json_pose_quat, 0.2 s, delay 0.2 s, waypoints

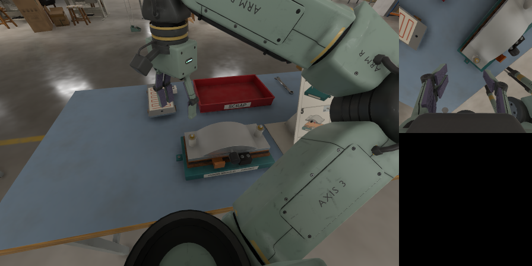R 545 -15 1048, 0 1 -100, -75 -66 -1, 76. Base. Head -10 48. Camera 234 -14 1285, 66 -12 -74, -17 -98 0
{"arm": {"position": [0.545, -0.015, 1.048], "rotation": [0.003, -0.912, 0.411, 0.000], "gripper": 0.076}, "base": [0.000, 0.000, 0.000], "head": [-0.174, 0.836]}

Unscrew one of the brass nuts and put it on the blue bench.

{"arm": {"position": [0.539, -0.105, 1.048], "rotation": [0.000, -0.649, 0.761, 0.002], "gripper": 0.064}, "head": [-0.161, 0.833]}
